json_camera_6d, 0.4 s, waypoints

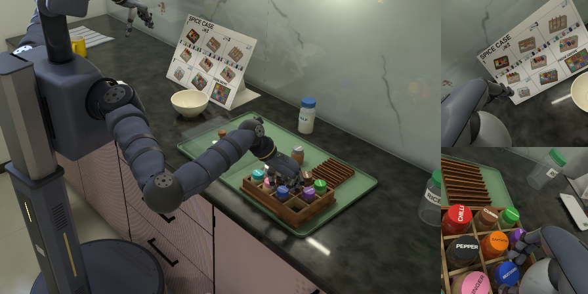R 186 117 1368, -1 82 57, 100 5 -6, 36, tips 15 20 124, 24 71 125, 6 72 125, -10 42 56, -22 41 52. L -301 -437 1732, 0 82 57, -64 44 -63, 96, tips 15 12 123, 21 -106 124, 4 -106 125, -13 -107 122, -28 -104 102. Base. Camera 960, 0 -82 -57
{"right": {"position": [0.186, 0.117, 1.368], "rotation": [0.083, -0.570, 0.817, 0.997, 0.052, -0.065], "gripper": 0.036, "thumb": [0.015, 0.020, 0.124], "index": [0.024, 0.071, 0.125], "middle": [0.006, 0.072, 0.125], "ring": [-0.010, 0.042, 0.056], "little": [-0.022, 0.041, 0.052]}, "left": {"position": [-0.301, -0.437, 1.732], "rotation": [0.772, 0.361, -0.523, -0.635, 0.440, -0.635], "gripper": 0.096, "thumb": [0.015, 0.012, 0.123], "index": [0.021, -0.106, 0.124], "middle": [0.004, -0.106, 0.125], "ring": [-0.013, -0.107, 0.122], "little": [-0.028, -0.104, 0.102]}, "base": [0.000, 0.000, 0.000]}

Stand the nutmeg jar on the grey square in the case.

{"right": {"position": [0.199, 0.074, 1.384], "rotation": [0.016, -0.569, 0.822, 1.000, 0.013, -0.011], "gripper": 0.049, "thumb": [0.015, 0.015, 0.124], "index": [0.024, 0.078, 0.125], "middle": [0.006, 0.078, 0.125], "ring": [-0.010, 0.041, 0.062], "little": [-0.021, 0.039, 0.057]}, "left": {"position": [-0.301, -0.437, 1.732], "rotation": [0.772, 0.361, -0.523, -0.635, 0.440, -0.634], "gripper": 0.096, "thumb": [0.015, 0.012, 0.123], "index": [0.021, -0.106, 0.124], "middle": [0.004, -0.106, 0.125], "ring": [-0.013, -0.107, 0.122], "little": [-0.028, -0.104, 0.102]}, "base": [0.000, 0.000, 0.000]}
